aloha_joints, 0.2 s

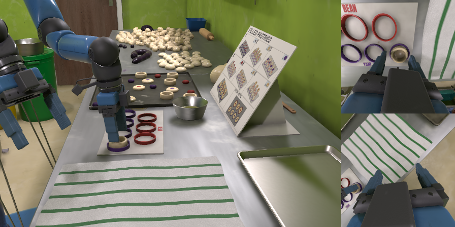R joints 45 -3 132 9 -96 -13, 395 -479 171, 50 -27 -82, -48 -88 0, 94. L joints -48 38 57 -3 -91 41, 481 -212 49, 9 -1 -100, -12 -99 0, 63. Torso joints 702. Base. Camera 681 -1099 456, -5 93 -37, 100 5 -1
[-0.840, 0.658, 0.997, -0.060, -1.588, 0.720, 0.67, 0.782, -0.052, 2.311, 0.159, -1.674, -0.219, 1.00, 0.702, 0.000, 0.000, 0.000]

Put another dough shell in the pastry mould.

[-0.826, 0.554, 1.241, -0.080, -1.696, 0.687, 0.67, 0.781, -0.053, 2.313, 0.158, -1.675, -0.218, 1.00, 0.702, 0.000, 0.000, 0.000]
